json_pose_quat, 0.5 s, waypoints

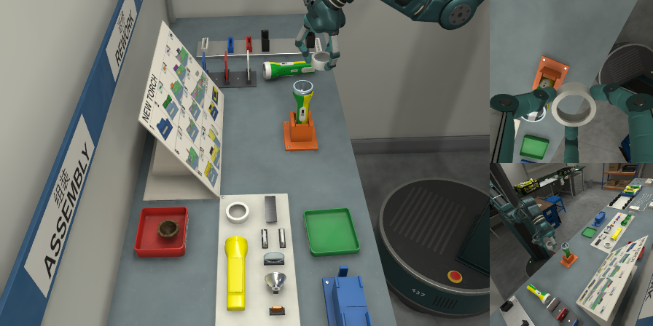R 444 334 215, 0 0 -100, -87 -50 0, 50, tips 0 -30 152, 31 18 152, -30 17 152. Base. Camera -25 1256 878, 44 -55 -72, -80 -60 -3
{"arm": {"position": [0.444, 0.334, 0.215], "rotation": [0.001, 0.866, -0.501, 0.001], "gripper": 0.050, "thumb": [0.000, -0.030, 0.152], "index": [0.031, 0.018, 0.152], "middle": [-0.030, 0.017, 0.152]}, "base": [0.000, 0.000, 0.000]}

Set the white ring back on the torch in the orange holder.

{"arm": {"position": [0.447, 0.411, 0.215], "rotation": [-0.001, 0.900, -0.436, 0.003], "gripper": 0.036, "thumb": [0.000, -0.021, 0.149], "index": [0.020, 0.011, 0.148], "middle": [-0.019, 0.011, 0.148]}}
